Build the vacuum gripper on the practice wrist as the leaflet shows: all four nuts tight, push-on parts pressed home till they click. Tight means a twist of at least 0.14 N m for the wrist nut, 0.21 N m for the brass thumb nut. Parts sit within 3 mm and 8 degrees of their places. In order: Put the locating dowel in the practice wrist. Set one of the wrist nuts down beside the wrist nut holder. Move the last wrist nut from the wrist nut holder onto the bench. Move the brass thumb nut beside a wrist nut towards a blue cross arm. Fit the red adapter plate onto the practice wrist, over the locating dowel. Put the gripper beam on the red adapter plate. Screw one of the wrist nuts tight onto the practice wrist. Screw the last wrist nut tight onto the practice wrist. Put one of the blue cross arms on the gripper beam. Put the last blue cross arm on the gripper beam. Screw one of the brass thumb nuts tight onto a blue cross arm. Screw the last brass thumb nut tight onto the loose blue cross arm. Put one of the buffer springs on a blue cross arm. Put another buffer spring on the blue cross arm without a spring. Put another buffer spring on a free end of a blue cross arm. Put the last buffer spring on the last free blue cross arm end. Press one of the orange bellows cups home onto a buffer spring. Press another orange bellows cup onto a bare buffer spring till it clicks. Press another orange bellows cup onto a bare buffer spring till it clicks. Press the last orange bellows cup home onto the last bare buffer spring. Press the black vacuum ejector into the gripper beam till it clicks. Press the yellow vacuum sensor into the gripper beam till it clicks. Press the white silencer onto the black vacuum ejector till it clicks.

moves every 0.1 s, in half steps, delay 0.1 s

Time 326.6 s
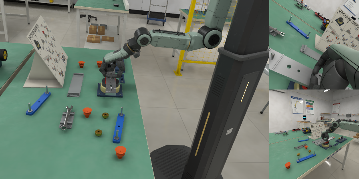C528 R482631525495600500401495512000t522542629i524568631m508554577r487552568e598571547

R503506498502552499500
R503506498502556499500
R502506496502560499500
R502506496502562499500
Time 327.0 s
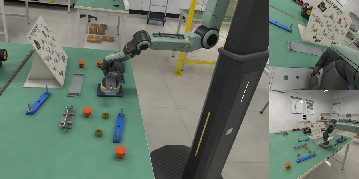C528 R482631525495600502414495551000t522542628i524568631m508554577r487552568e593571545

R502506496501564497500
R501506497501564497500
R501504497501564497500
R500504496501564497500
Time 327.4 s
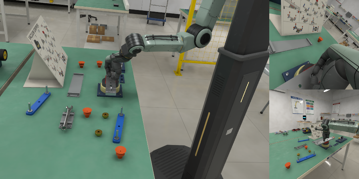C528 R483631524497600504448495585000t522541628i524568631m508554577r487552568e582569538

R500504496501564497500
R500504496502564499500
R500504496501564497500
R498504497501564497500
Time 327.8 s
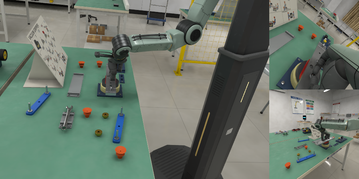C528 R483631524499600504500496600000t522542628i524568631m508554577r487552568e563562529

R498504497501564497500
R498502497501564497500
R498502497501554497500
R497502499499530498500
